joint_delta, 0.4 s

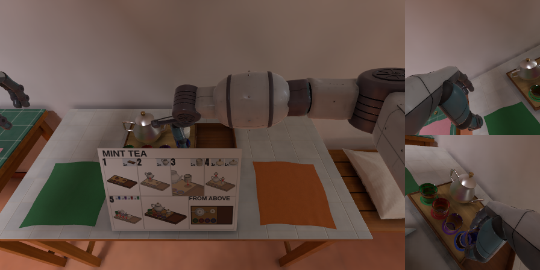R joints 90 25 -99 104 54 -69 68, 611 80 125, -22 -8 -97, 92 32 -24, 47, tips 21 24 153, 30 91 154, 6 93 155. L joints 91 94 -79 118 70 -59 37, 557 537 343, -1 -1 -100, -99 -13 1, 70, tips 22 -13 154, 30 -103 154, 6 -103 154. Torso joints 547. Base. Head 0 49. Camera 135 0 724, 66 0 -75, 0 -100 0

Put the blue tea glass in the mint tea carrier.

R498491496499494484514485t501521496i500486497m500491498 Lt500500500i500501500m500500500 B500500500
